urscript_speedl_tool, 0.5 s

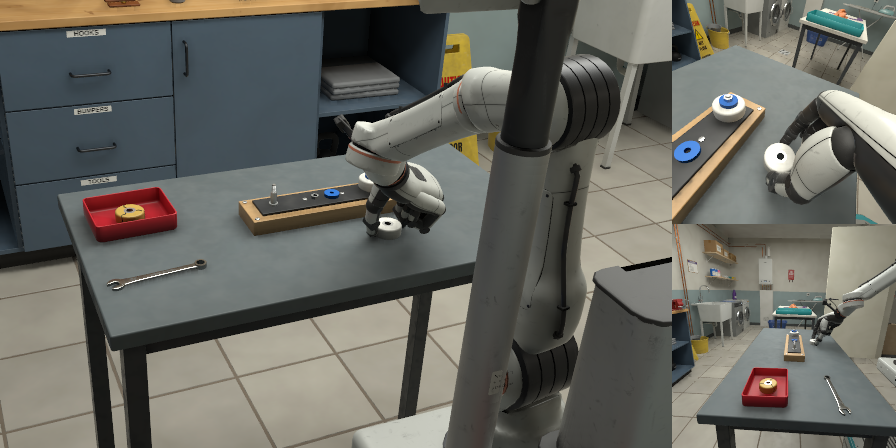R 146 767 1393, -21 92 33, 85 0 53, 28, tips 21 32 176, 22 100 178, 9 62 93, -14 58 83, -30 58 75. Camera 791, 3 49 87, 100 -6 0

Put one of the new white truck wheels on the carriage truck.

speedl(in_tool([0.070, -0.016, -0.132, 0.01, 0.00, -0.03]), a=5)
rq_move(231)
set_thumb([0.000, 0.000, 0.000])
set_index([0.000, 0.000, 0.000])
set_middle([0.000, 0.004, -0.004])
set_ring([0.001, 0.004, -0.004])
set_little([-0.002, 0.003, -0.006])
